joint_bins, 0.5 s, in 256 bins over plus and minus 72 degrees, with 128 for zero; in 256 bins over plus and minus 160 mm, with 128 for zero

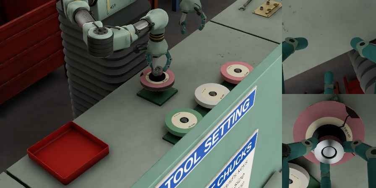R joints 89 33 -94 121 -126 105 117, 406 -117 131, 0 0 -100, -47 88 0, 42, tips 0 -28 146, 20 21 145, -29 8 145. L joints 94 41 -84 128 -122 116 -41, 380 161 200, 0 0 -100, 0 -100 0, 80, tips 0 48 147, 41 -24 147, -41 -24 147. Torso joints 425. Base. Camera 1380 -1381 1226, -51 61 -61, 78 63 -3

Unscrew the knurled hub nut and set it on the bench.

139 127 114 128 138 112 25 49 128 128 128 130 125 128 130 130 128 128 128 128 128 128 128 128 143 128 128 128 128 128 128 128 128 128 128 128 128 128
